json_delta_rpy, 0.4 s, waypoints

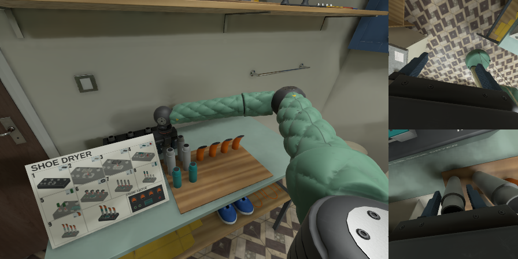R 762 -323 102, 10 -1 -100, -17 -99 0, 59. L 527 693 539, 0 0 -100, 0 -100 0, 110. Base. Head -35 33. Camera 132 -50 661, 68 -49 -54, -58 -81 1

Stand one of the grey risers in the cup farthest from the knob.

{"right": {"position": {"x": 0.4, "y": -0.4, "z": 0.1}, "grip": 0.26}, "left": {"position": {"x": 0.1, "y": -0.2, "z": 0.1}}, "head": {"pan": 0.1, "tilt": 0.0}}
